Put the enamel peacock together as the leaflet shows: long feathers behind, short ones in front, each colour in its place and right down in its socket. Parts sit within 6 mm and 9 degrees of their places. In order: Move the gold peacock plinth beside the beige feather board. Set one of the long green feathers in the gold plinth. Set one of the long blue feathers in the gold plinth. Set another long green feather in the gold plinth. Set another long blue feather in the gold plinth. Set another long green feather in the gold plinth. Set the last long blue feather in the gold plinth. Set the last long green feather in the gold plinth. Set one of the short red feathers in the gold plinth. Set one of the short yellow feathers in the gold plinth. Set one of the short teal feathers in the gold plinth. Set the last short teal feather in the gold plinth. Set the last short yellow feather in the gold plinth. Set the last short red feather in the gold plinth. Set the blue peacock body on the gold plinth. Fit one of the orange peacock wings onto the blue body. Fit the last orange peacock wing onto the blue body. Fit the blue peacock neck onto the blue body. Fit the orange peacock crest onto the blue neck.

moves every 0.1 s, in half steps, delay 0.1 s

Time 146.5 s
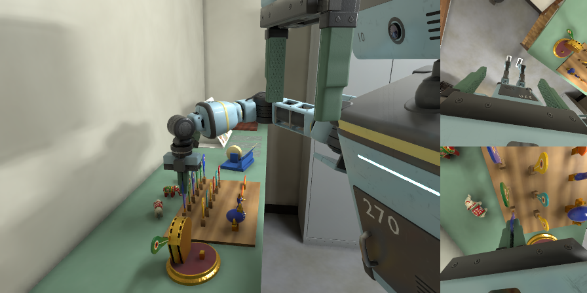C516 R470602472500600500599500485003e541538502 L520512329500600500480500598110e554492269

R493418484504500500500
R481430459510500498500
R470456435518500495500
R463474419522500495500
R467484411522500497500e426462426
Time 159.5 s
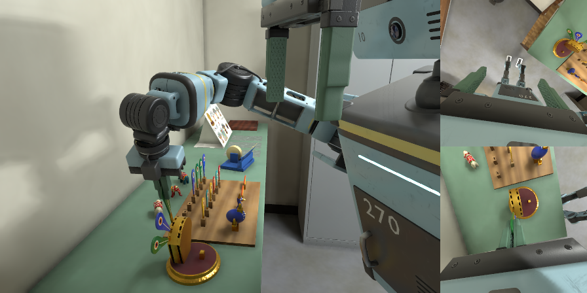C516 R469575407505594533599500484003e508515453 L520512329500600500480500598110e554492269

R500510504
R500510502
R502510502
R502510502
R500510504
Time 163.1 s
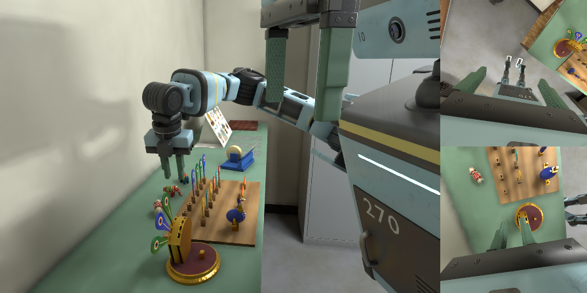C516 R470574435503597522599500485026e521520480 L520512329500600500480500598110e554492269

R507526602492500502500
R507526600490500502500
R507526600490500502500e558534550
R507526600490500502500e555532542
R505524600490500502500e551530536
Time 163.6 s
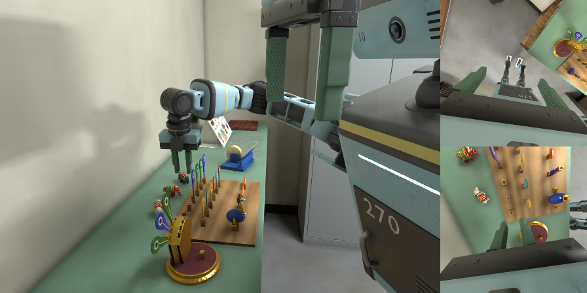C516 R472581463502599513599500485026e536530498 L520512329500600500480500598110e554492269

R507526600492500502500
R507522600492498502500
R507526598492498500500
R505522592492500502500
R504518570494500502500
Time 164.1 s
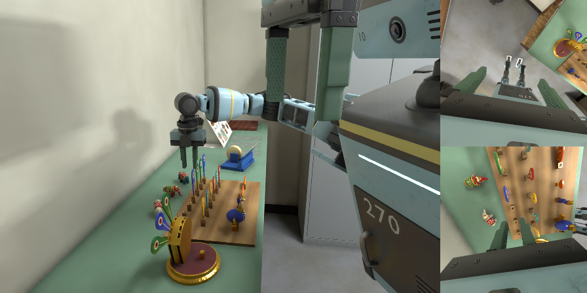C516 R474588490501600504599500486026e549538506 L520512329500600500480500598110e554492269

R504512548496500502500
R503506524
hold
hold
hold
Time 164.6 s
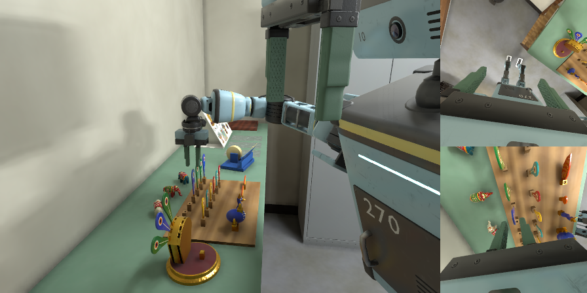C516 R475591502499600500599500486026e552541507 L520512329500600500480500598110e554492269

hold
R500516498
R500534498
R500544498
R500548500
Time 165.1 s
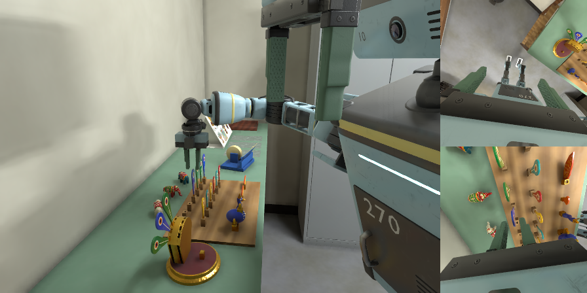C516 R475595501500600500599500486026e552541507 L520512329500600500480500598110e554492269

R500544500
R500534500
R500518500
hold
R500500500
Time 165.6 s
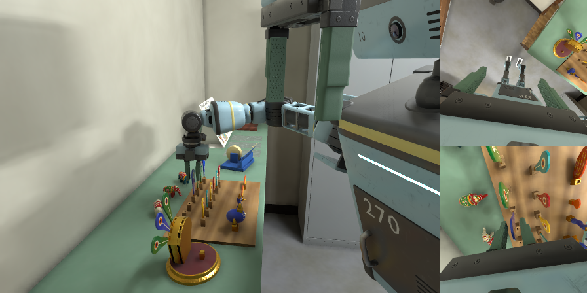C516 R475605501500600500599500486026e552543507 L520512329500600500480500598110e554492269

R500500500500502500474
hold
hold
hold
hold
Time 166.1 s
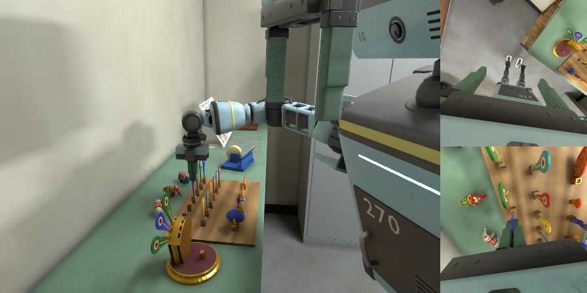C516 R475605501500600500599500485003e552543507 L520512329500600500480500598110e554492269

hold
R500478500
R500450498
R500424488
R499412472
R496424442e486478494
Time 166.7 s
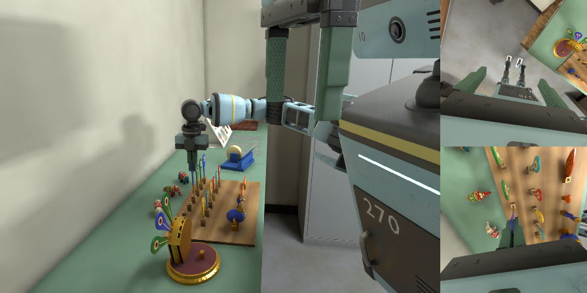C516 R474592499499600500599501485003e552542508 L520512329500600500480500598110e554492269

R495446414498498498500e478474491
R495462402e474476489
R495472396e467478483
R497472392e463474479
R497472394500502500500e463470473
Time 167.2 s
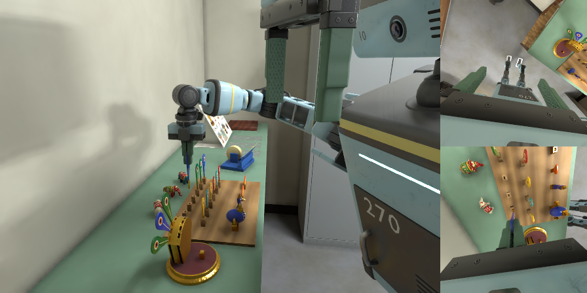C516 R473579475500600500599500486003e546536504 L520512329500600500480500598110e554492269

R495474394e461466469
R495474394e455468465
R495472394498500500500e455468461
R495472392e452462454
R495474392e450464448
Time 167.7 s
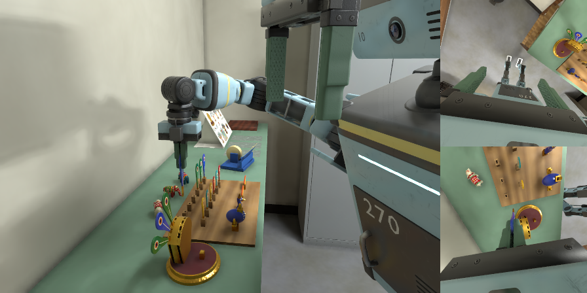C516 R472572445499600500599501485003e535527495 L520512329500600500480500598110e554492269

R495474394e452466444
R495482406e460468447
R497498422
R497514454
R499532482
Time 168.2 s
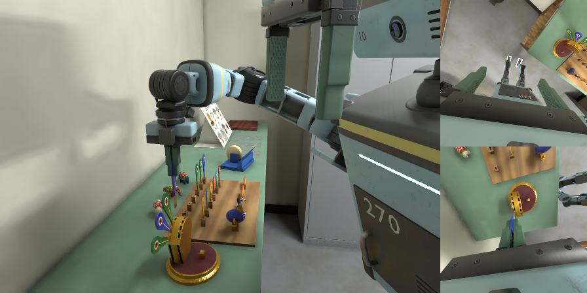C516 R471568420499600500599501485003e523518481 L520512329500600500480500598110e554492269

R500522498
hold
R500500500
hold
hold
